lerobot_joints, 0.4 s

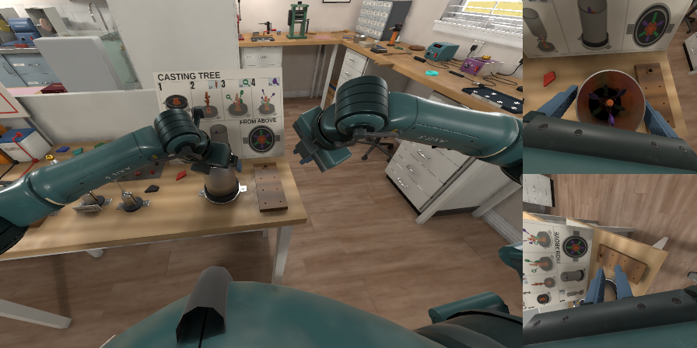R joints 81 57 -71 134 -118 89 141, 441 -187 174, 57 5 -82, -75 -36 -55, 19. L joints 73 25 -74 104 -129 81 51, 524 15 108, 50 -22 -83, -41 -91 0, 110. Torso joints 409. Base. Camera 110 -17 461, 70 -15 -70, -21 -98 0
{"right_j1.pos": 81.2, "right_j2.pos": 57.0, "right_j3.pos": -71.0, "right_j4.pos": 133.5, "right_j5.pos": -118.2, "right_j6.pos": 89.0, "right_j7.pos": 140.8, "right_grip.pos": 17, "left_j1.pos": 72.7, "left_j2.pos": 24.9, "left_j3.pos": -73.8, "left_j4.pos": 104.2, "left_j5.pos": -129.3, "left_j6.pos": 80.8, "left_j7.pos": 51.1, "left_grip.pos": 100, "t1.pos": 409.2, "forward.pos": 0.0, "left.pos": 0.0, "turn_left.pos": 0.0}

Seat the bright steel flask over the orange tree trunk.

{"right_j1.pos": 81.2, "right_j2.pos": 57.0, "right_j3.pos": -71.0, "right_j4.pos": 133.5, "right_j5.pos": -118.1, "right_j6.pos": 89.0, "right_j7.pos": 140.8, "right_grip.pos": 17, "left_j1.pos": 77.4, "left_j2.pos": 26.4, "left_j3.pos": -69.6, "left_j4.pos": 109.4, "left_j5.pos": -123.4, "left_j6.pos": 87.6, "left_j7.pos": 52.5, "left_grip.pos": 100, "t1.pos": 409.2, "forward.pos": 0.0, "left.pos": 0.0, "turn_left.pos": 0.0}
